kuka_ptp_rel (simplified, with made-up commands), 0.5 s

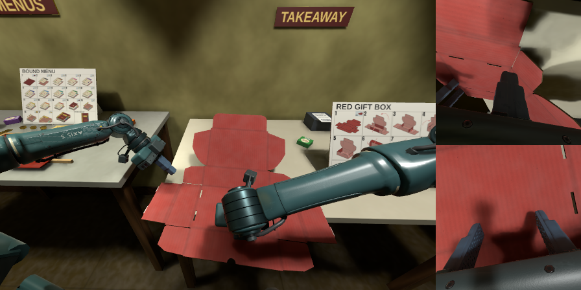R joints 100 5 -110 118 -117 79 -73, 372 40 37, 46 4 -88, 18 -98 5, 70. L joints 85 74 -92 98 -57 65 -68, 456 294 77, 11 -62 -78, 99 16 1, 0. Torso joints 307. Base. Head 17 34. Camera 114 26 454, 80 24 -56, 29 -96 0

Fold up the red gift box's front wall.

R: PTP_REL {A1 -0.04, A2 6.98, A3 1.17, A4 8.61, A5 9.82, A6 1.71, A7 -0.40}
R: GRIP(27.6)
L: PTP_REL {A1 3.83, A2 -11.37, A3 -1.73, A4 11.21, A5 -19.06, A6 0.39, A7 28.71}
